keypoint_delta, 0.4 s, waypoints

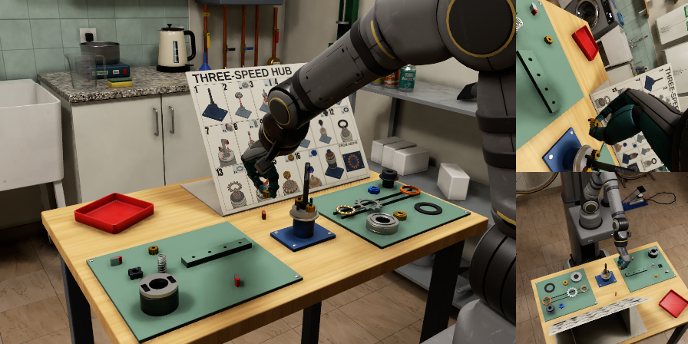R 24 322 762, 25 94 23, -67 0 74, 4, tips 12 27 104, 13 50 105, 5 37 57. Base. Camera 422, 1 36 93, 100 -3 0

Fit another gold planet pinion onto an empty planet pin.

R552513523503499493512499490t501506498i501494498m500501497 B500500500
